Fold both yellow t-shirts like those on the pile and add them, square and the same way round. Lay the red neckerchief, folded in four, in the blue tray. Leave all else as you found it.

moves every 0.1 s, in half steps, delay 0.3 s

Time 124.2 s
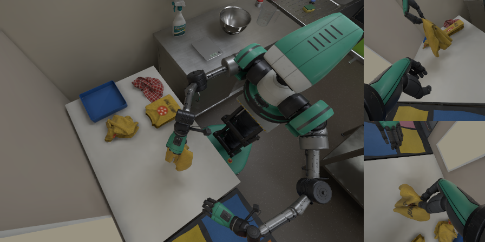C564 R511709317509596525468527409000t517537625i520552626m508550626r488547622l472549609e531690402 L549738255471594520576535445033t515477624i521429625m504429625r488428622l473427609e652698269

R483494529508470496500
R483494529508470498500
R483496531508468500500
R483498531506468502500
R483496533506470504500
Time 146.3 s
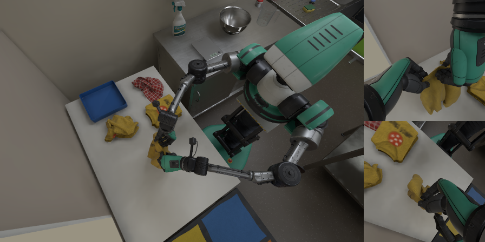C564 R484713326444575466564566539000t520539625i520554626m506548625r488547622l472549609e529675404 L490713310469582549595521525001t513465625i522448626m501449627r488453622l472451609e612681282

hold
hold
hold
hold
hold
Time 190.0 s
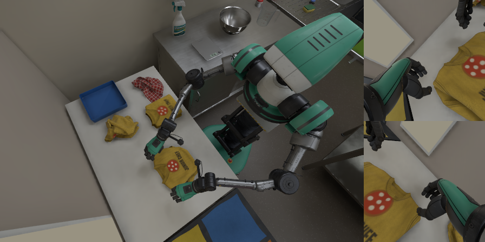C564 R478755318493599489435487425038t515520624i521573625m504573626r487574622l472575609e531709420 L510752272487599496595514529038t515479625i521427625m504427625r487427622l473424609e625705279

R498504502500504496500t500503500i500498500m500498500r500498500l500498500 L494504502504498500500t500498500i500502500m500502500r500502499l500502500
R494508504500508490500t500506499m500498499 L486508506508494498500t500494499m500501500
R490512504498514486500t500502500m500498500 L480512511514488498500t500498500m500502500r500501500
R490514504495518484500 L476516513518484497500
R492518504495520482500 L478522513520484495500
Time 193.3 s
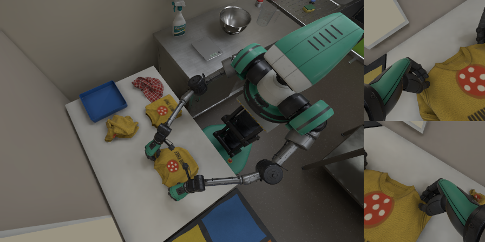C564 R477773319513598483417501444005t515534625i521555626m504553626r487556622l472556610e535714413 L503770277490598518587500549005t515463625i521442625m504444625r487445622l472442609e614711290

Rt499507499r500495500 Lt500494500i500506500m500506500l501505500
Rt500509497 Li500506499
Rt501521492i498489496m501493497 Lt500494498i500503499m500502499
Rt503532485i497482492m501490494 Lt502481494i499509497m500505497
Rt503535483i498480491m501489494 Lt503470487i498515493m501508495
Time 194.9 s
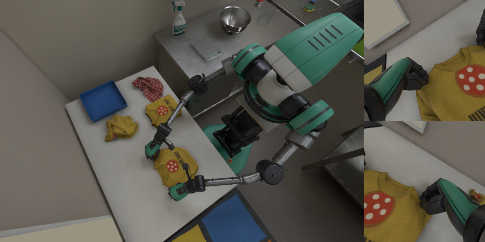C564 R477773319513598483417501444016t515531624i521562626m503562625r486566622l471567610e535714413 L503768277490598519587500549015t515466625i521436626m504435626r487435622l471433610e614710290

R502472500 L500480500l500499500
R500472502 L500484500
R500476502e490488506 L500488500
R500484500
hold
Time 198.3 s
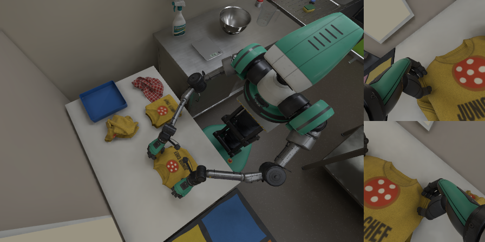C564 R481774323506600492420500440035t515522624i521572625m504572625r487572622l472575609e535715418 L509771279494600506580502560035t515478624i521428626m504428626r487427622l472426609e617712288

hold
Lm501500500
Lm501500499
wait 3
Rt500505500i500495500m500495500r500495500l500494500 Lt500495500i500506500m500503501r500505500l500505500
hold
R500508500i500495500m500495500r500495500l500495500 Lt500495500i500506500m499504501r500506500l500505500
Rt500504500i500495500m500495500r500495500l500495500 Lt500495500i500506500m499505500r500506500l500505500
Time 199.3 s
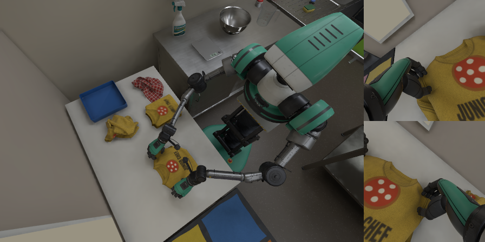C564 R481774323506600492420500440035t515522624i521572625m504572625r487572622l472575609e535715418 L509771280494600506580502560035t515478624i521428626m505428625r487427622l472426609e617712288

Rt500504500i500495500m500495500r500495500l500495500 Lt500495500i500506500m500505500r500506500l500505500
Rt500505500i500494500m500495500r500495500l500495500 Lt500494500i500507500m500506500r500506500l501506500
R498508498t500505500i500494500m500495500r500495500l500495500 Lt500493500i500507500m500505500r500506500l501506500
Rt500505500i500494500m500495500r500495500l500495500 Lt500493499i500508499m500505500r500506500l500506500
Rt499506500i500493500m500495500r500495500l501495500 Lt500498499i500508499m500506500r500506500l500505500
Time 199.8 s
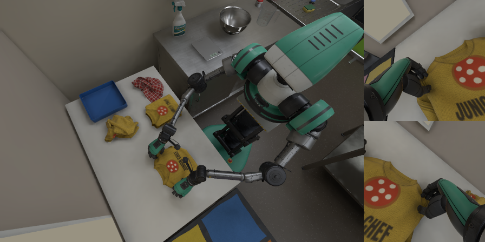C564 R481774323506600492420500440022t515527625i521564626m504563625r487563622l472565609e535715418 L509771280494600506580502560023t515474625i521438626m504436625r487437622l472435609e617712288

Rt499506499i500493499m500495500r500495500l501495500 Li500508499m500506500r500506499l500505500
Rt499507499i500492499m500495500r500495500l500495500 Li500507499m500506499r500507499l500506500
Rt500503499i500493499m500495500r500494500l500495500 Li500507498m500506499r500506500l500506500
R500506502i500493499m500495500r500494500l500495500 Lm500506500r500505500l500506500
Ri499494498m500494499r500494500l500495500 Lm500505500r501504500
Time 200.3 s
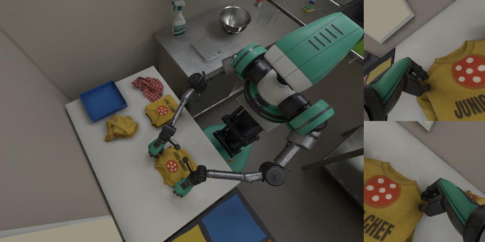C564 R481774323506600492420500440009t515531625i521555626m504556625r487556622l473557609e535715418 L509771280493600506580502560012t515472625i521447626m504444626r487446622l472444609e617712288

R500508500m500494499l500496500 Lm500506499
R500508500t500514496i499493497m501497498 Lt500489498m500503498
Rt502526491i499487495m501495497 Lt501476493i499509496m501505497
Rt503535485i498482492m501492495 Lt503465487i498516493m501508495
L500508500t503465485i498517492m501509495
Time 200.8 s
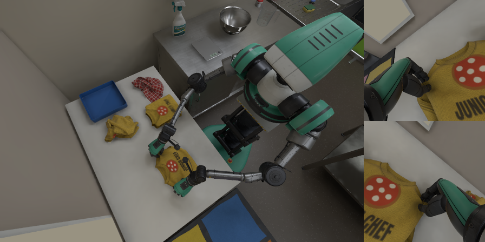C564 R481774323506600492420500440004t516530625i521550625m503550626r487548622l472549609e535715418 L509771279493600506580502560009t515474625i521451625m503450626r488453622l472451610e617712288

Rt503534485i496481491m501490495
Lt503467485i498519491m501510495
Rt503534484 Lt503467486i498519491
Lt503466486
Li498520490m503510496
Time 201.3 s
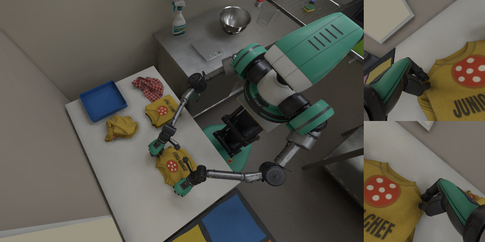C564 R481774323506600492420500440001t516534624i521550626m505550625r487547622l472549609e535715418 L509771280493600506580502560003t516468624i521451625m503450625r488453622l472451610e617712288

R500510500 Lt503465485
Lm503511495
R500508500
hold
hold
hold
hold
L500508500
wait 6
R502494504500500502500 L504494502500502502500
R508476508498500502500 L508476504500506502500
R514450510496500504500 L512454504498508504500
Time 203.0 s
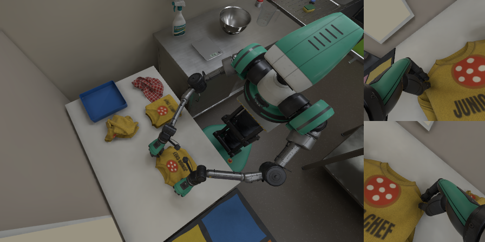C564 R481774323506600492420500440001t516534624i521550626m505550625r487547622l472549609e535715418 L509771280493600506580502560002t516468625i521451625m503451626r488453622l472451610e617712288

R518430513494500504500 L514434506498510508500
R521422515494500504500 L518424507498510508500
R520424513494500504500 L520424507498510506500
R518424509494498506500 L518426507498510508500
R518424509492498506500 L518426505498508510500e531476473
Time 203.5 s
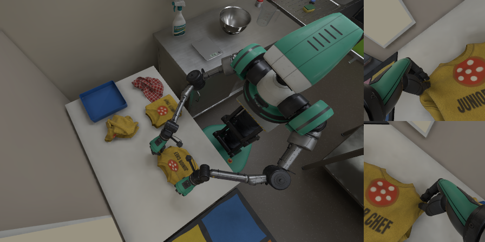C564 R483763325503599489420495440001t516534624i521550626m505550626r487547622l472549609e533714427 L512760281489599505583506555001t516467625i521450626m503451626r488453622l472451610e624710282

R520424509492496506500 L520424505498506510500e531474473
R520422511492496506500e489478528 L524424505498506510500
R518422511492498506500e491476526 L524424505498506510500
R518422509492498506500 L520422503496506510500
R516424507492496506500 L516420501496506510500
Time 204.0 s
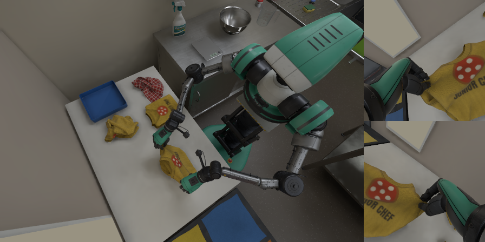C564 R487745328497598483421487440001t516534624i521550626m505550626r487547622l472549609e531711434 L516742282482598503586514549001t516467624i521450626m503451626r488453622l472451610e631705276

R512424506492496506500 L514424502496506510500
R506422502492498508500i497479490 L510422500496506510500
R502422500492498508500 L506422496496504510500
R500422500492496508500 L502420496496504510500
R500422498492496508500t503534484m500489494 L500422494496504510500
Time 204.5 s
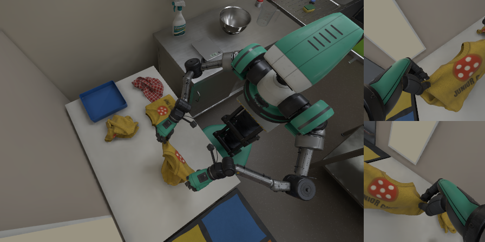C564 R491724330492597475424478439001t516534624i521551626m505550626r487547622l472549609e529706439 L521722283473596501587524544001t517466624i521450626m503451626r488453622l472451610e637699272

R498420498492498508500e490470494 L500422496496502510500e500470494
R498420496494498508500 L500420494496502510500
R496420496494498508500 L498420494496502510500
R494422494492498508500 L496422492494502510500
R492424494492498508500 L494424492494502510500
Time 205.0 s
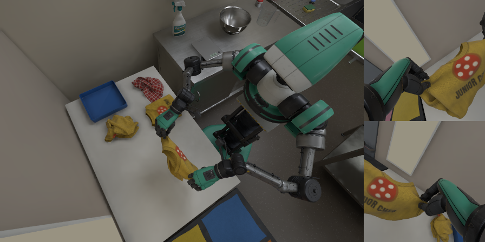C564 R491703329485594468427468439001t516534624i522550626m505550626r487547622l472549609e527700438 L521701282464593499585534540001t517466624i521449626m503451626r488453622l472451610e638693270

R492424494494498508500 L494424490496502508500
R488424490494500506500 L488424488498500506500
R482426487496500504500 L483426485498500506500
R479434485496500504500 L481434485498500506500
R480442487496500504500e497466476 L481444485498500504500e478470507
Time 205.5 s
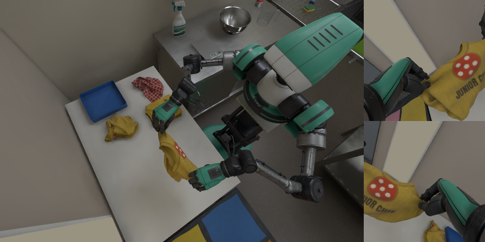C564 R488681327478590462432458440001t517534624i522550626m505550626r487547622l472549609e525691432 L520678279456589496583543537001t517466624i521449626m503451626r488453622l472451610e634685270

R484456491 L484456487498500504500
R490468494498500502500 L490468490
R496484496498500502500 L496484496498500502500
hold
hold
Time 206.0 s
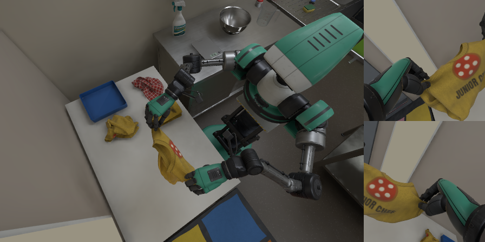C564 R483666323476589460433455441001t517534624i522551626m505550626r487547622l472549609e524684426 L515664276452588495581546536001t517466624i521449626m503451626r488453622l472451610e629679272

hold
hold
hold
hold
hold
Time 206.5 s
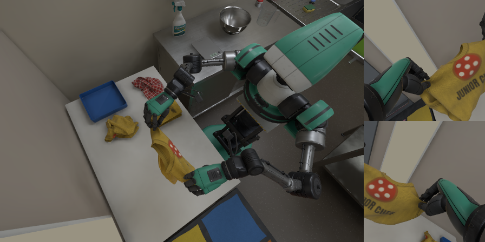C564 R483665323475588459433454441001t517534624i522551626m505550626r487547622l472549609e524684426 L515662275452587494581547536001t517466624i521449626m503451626r488453622l472451610e628679272

hold
hold
hold
hold
hold
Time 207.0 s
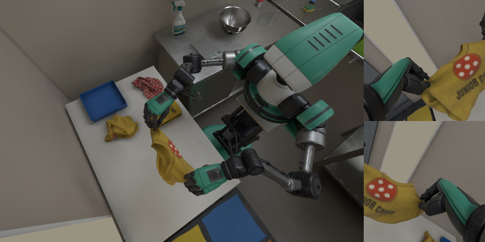C564 R483665323475588459433454442001t517534624i522551626m505550626r487547622l472549609e524684426 L515662275452587494581547536001t517466624i521449626m503451626r488453622l472451610e628679272

hold
R498514498 L498512498500500498500
R494530496502500498500 L496528496
R492550494504500496500 L492548492502500496500
R490562492504500494500 L492562490504500494500
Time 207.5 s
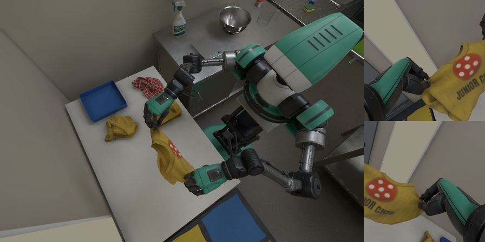C564 R483665323475588459433454442001t517534624i522551626m505550626r487547622l472549609e524684426 L515663275452587494581547536001t517466624i521449626m503451626r488453622l472451610e628679272

R490568492504500494500 L492570490504500494500
R492568492506500494500 L494568494502500494500
R494568494506500494500 L496566496502500494500
R496566496504500496500 L498566496502500494500e508518498
R498568500504500496500e504524514 L498568496502500494500
